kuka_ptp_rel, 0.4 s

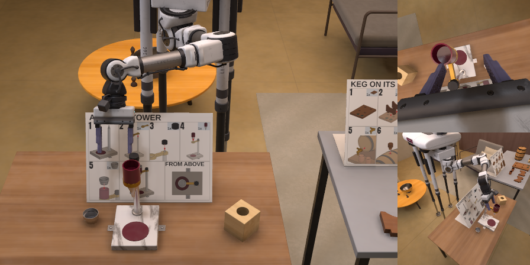R joints -40 108 87 95 97 80 -68, 855 -67 320, 45 8 -89, 18 -98 0, 74. Torso joints 669. Base. Camera 2090 357 1314, -80 -12 -59, -16 99 2

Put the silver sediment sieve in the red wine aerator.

PTP_REL {A1 4.32, A2 -3.40, A3 3.75, A4 5.62, A5 4.73, A6 -4.16, A7 -2.15}
